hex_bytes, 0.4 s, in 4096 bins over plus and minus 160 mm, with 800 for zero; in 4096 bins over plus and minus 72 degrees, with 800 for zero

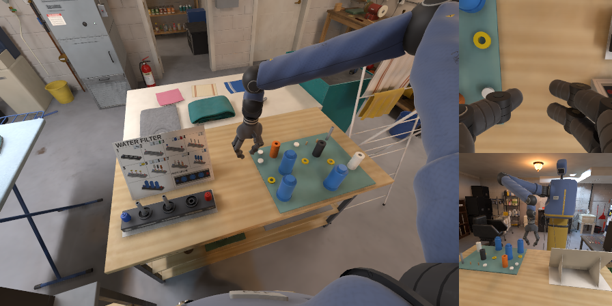R 80 675 611, -2 100 -2, -97 -2 -24, 30, tips 0 -27 177, 15 25 178, -15 25 178. Head -9 48. Camera 878, 0 74 67, 100 0 0

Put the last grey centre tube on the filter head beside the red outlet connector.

6B22D17E78087FA7FECDE800800800800800800800800800800800
